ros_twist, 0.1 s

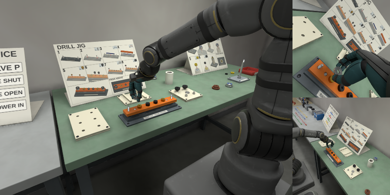R 454 115 90, 0 0 -100, 100 1 0, 19, tips 13 24 104, 20 55 105, 5 55 105. Base. Camera -49 383 369, 76 -48 -44, -53 -85 0

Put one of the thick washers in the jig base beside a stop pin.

twist: {linear: {x: -0.007, y: 0.072, z: -0.023}, angular: {x: 0.00, y: 0.00, z: 0.00}}
gripper: {position: 0.004}
thumb: {thumb_x: 0.000, thumb_y: 0.000, thumb_z: 0.000}
index: {index_x: 0.000, index_y: 0.000, index_z: 0.000}
middle: {middle_x: 0.000, middle_y: 0.000, middle_z: 0.000}
cmd_vel: {linear: {x: 0.000, y: 0.000}, angular: {z: 0.00}}
